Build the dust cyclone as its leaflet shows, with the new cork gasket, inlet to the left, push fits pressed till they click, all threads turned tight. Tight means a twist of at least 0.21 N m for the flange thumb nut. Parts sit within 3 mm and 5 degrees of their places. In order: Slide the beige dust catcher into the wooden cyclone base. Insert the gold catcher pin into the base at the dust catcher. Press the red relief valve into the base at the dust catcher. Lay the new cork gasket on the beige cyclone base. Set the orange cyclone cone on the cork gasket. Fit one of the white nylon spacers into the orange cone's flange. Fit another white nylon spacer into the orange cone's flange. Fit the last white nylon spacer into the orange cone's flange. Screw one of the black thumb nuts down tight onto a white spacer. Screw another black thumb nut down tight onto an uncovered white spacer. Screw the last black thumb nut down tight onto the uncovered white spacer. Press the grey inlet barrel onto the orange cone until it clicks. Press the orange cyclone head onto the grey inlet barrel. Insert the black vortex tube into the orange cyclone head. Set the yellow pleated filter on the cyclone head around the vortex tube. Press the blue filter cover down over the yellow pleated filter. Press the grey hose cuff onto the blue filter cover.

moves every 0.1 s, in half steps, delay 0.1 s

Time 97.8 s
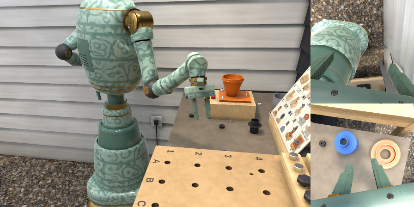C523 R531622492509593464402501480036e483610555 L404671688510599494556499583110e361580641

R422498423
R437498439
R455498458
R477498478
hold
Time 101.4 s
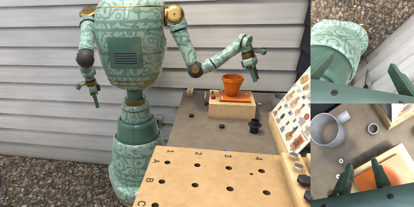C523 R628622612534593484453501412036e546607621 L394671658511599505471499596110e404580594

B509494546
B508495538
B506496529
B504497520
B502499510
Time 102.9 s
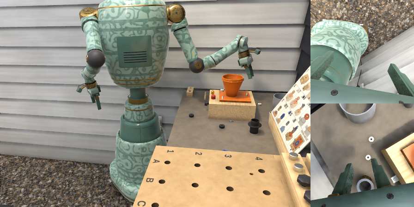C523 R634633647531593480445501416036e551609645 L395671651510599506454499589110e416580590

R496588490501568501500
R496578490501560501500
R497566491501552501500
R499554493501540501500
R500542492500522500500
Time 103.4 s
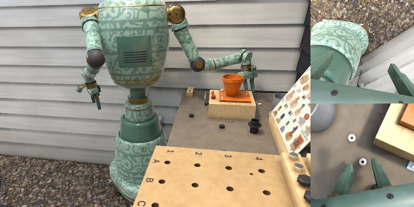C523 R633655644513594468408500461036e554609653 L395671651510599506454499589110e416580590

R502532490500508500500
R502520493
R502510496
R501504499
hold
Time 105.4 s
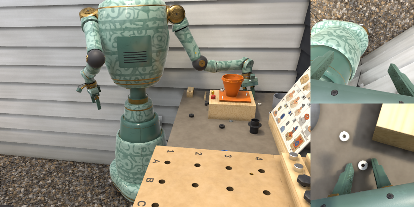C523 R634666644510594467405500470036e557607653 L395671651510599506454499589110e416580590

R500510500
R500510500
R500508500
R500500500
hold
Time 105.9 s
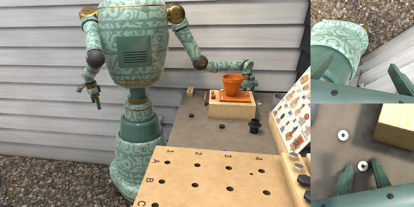C523 R634668644510594467405500470036e557607653 L395671651510599506454499589110e416580590

hold
hold
hold
hold
R499500501500500500464
hold
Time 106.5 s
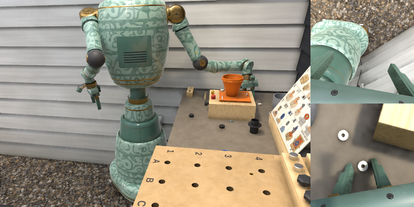C523 R635668644510594467405500470033e557607653 L395671651510599506454499589110e416580590

hold
hold
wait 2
Re500498489
R501498501e507490463
Re515480440
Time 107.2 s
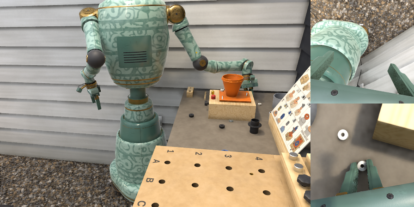C523 R634668644510594467405500470018e557607652 L395671651510599506454499589110e416580590

Re521470431
R501498499e525464436
Re532456440
R501498501e536450447
Re541442450
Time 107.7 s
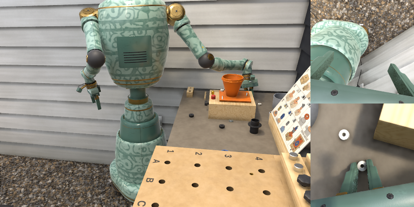C523 R635668644511594467405500470018e563599637 L395671651510599506454499589110e416580590

Re538444462
R497500500
hold
hold
hold
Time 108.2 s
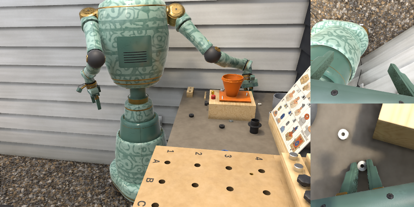C523 R634668644510594467405500470018e570590629 L395671651510599506454499589110e416580590

R500470497500504500500
R499436496500512500500
R493406490500528500500
R489390483500544500500
R485386470499556501500e514456468
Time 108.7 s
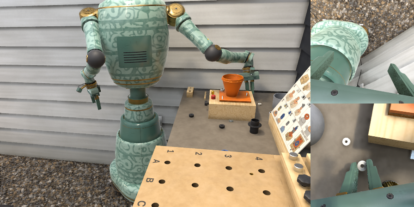C523 R633653642506594467401501484018e569586624 L395671651510599506454499589110e416580590

R480392456498564504500
R476418443500574503500
R470450433500582503500
R464476421500586503500
R462490413500586503500e477476461
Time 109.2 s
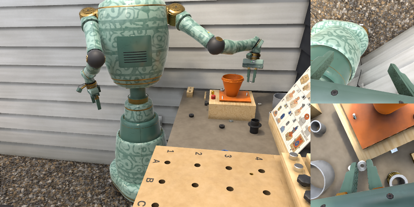C523 R627633629484594470412500547018e571575614 L395671651510599506454499589110e416580590

R462496413499582501500e470494468
R466500420500572500500e468504475
R471502434500560500500e475500479
R476504448499548501500e483498485
R481514468499530501500
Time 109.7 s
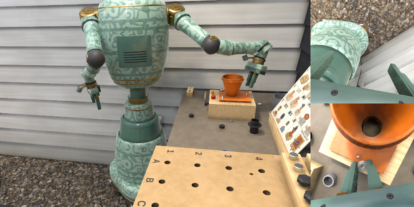C523 R617632608469594487461500592018e563572606 L395671651510599506454499589110e416580590

R486524485500512500500
R492520494
R494512497
hold
hold
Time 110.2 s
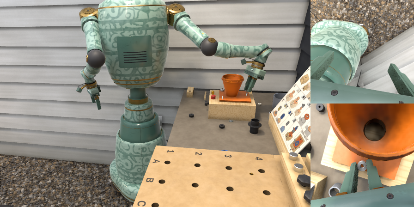C523 R615637605468594490469500595018e561574605 L395671651510599506454499589110e416580590

hold
R501502501
R501504504500502500500
R501506504
R501508501
R500508500
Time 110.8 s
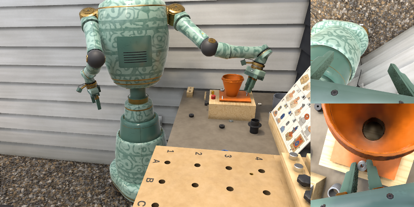C523 R615638605468594490470500595018e561575606 L395671651510599506454499589110e416580590

R501506501
R501506501
R501512501
R500500500
hold
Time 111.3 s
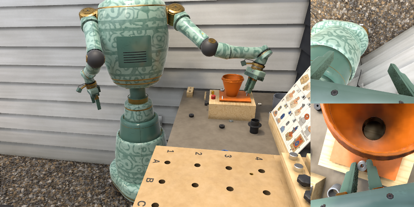C523 R615638605467594490470500595018e562575607 L395671651510599506454499589110e416580590

hold
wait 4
R501502501
hold
R499504501
hold
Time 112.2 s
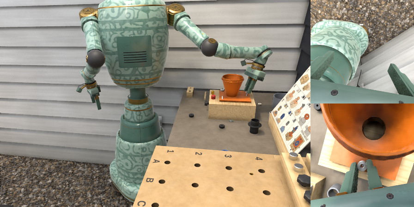C523 R615638605468594490470500595018e561575606 L395671651510599506454499589110e416580590

R500504500
R500500500
R500500500
R500502500
R500504500
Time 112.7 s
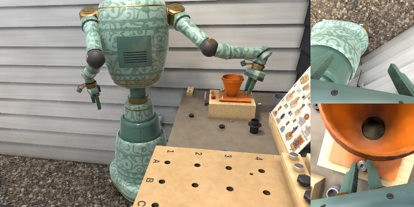C523 R615639605468594490470500595018e561575607 L395671651510599506454499589110e416580590

R499504501
R499504501
R500504500
R500504500501500501500
hold
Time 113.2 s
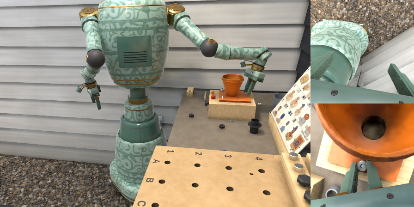C523 R615640605468594490470500595018e561576607 L395671651510599506454499589110e416580590

R500502500
R500504500
R500504500
R500504500
R500504500
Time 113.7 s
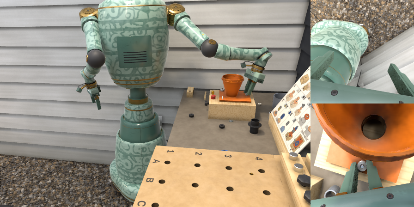C523 R615641605467594490470499595018e562576608 L395671651510599506454499589110e416580590

hold
R500502500
R500504500
R499504501
R499504501
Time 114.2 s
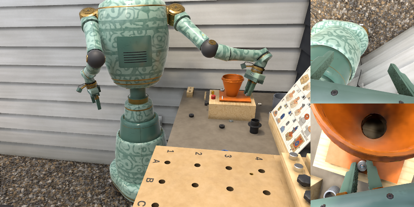C523 R615642605467594490470499595018e562577608 L395671651510599506454499589110e416580590

R500504500
R500504500
R500504500
R500506500
hold
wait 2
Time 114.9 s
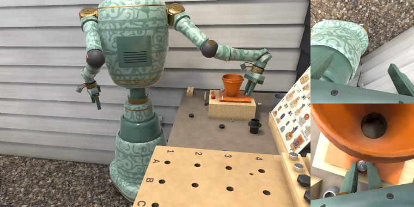C523 R615643605467594490470500595018e562577608 L395671651510599506454499589110e416580590

R499504501
hold
hold
R500500500500500500500
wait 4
R500500500500500500512
hold
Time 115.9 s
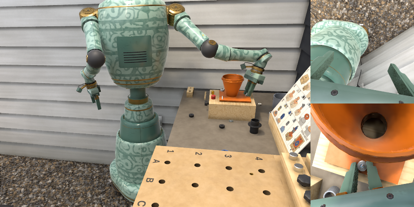C523 R615643605467594490470500595019e562577608 L395671651510599506454499589110e416580590

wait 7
R500502497
hold
hold
hold
R511474506
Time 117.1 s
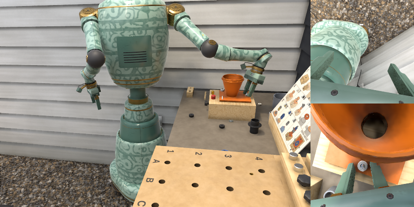C523 R615643605467594490470500595030e562577608 L395671651510599506454499589110e416580590

R524452513500496500500
R537460528498472504500
R547480544497444506503
R560494558496426507500e551508557
R569498567493416507504
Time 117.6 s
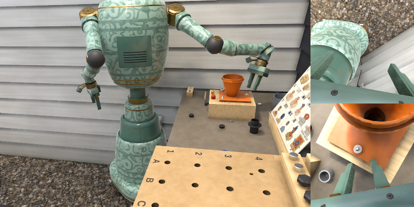C523 R626636614469592477439500579033e572574615 L395671651510599506454499589110e416580590

R570504569491412505500
R565516563491414503500
R554546551491424503500
R541574538493434501500
R528594523494444500500
